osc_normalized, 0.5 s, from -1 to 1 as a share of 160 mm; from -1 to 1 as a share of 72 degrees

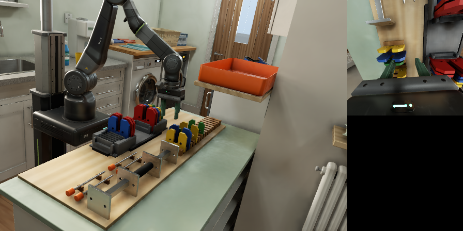R 506 84 159, 9 -1 -100, -100 1 -9, 55. Base. Camera 1011 -914 573, -41 84 -35, 87 48 14

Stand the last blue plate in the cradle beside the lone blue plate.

[0.135, 0.020, -0.113, -0.001, -0.004, 0.000, 0.00, 0.000, 0.000, 0.000]
